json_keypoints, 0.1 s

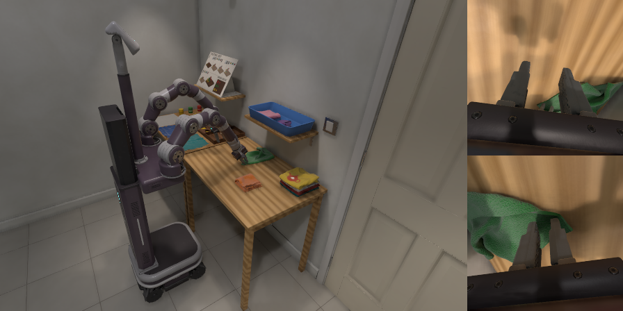R 609 -56 22, 49 1 -87, -87 -1 -49, 17. L 541 151 122, 24 -7 -97, 97 0 24, 41. Base. Camera -291 -1288 951, 47 72 -50, 84 -54 2
{"right": {"points": [551.0, -57.0, 126.8, 625.6, -55.4, 31.0, 593.2, -55.7, 13.0]}, "left": {"points": [513.1, 159.3, 238.6, 571.3, 150.8, 129.6, 511.5, 150.5, 115.1]}, "base": [0.0, 0.0, 0.000]}

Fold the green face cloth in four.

{"right": {"points": [526.1, -60.8, 112.0, 598.7, -60.0, 14.4, 563.6, -60.3, -3.7]}, "left": {"points": [514.0, 159.0, 238.5, 572.1, 150.5, 129.5, 512.4, 150.3, 115.0]}, "base": [-0.1, 0.1, 0.000]}
